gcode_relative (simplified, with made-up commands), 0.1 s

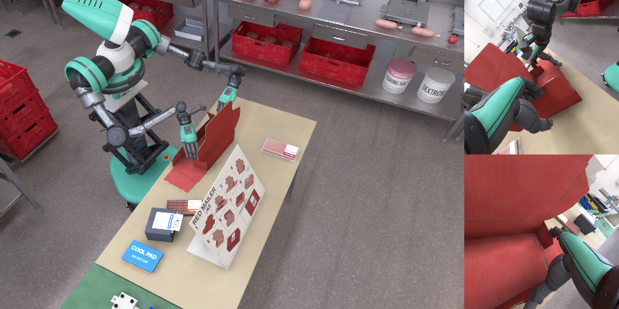R 545 -78 864, 7 8 -99, 71 -70 -1, 96, tips 15 -36 106, 21 129 108, 4 131 108, -13 131 104, -31 125 83. L 577 146 949, 1 -9 -100, -2 100 -9, 55, tips 14 -12 125, 21 -82 126, 4 -82 125, -13 -82 122, -28 -84 109. Base. Camera 1261 -934 2119, -33 56 -77, 86 51 1

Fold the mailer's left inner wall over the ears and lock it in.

T1 G91 G1 X0.0 Y0.0 Z-0.5 A-0.3 B-0.3 C0.0 S96.0
T2 G91 G1 X-1.7 Y-10.7 Z-2.6 A1.2 B0.1 C0.0 S55.1
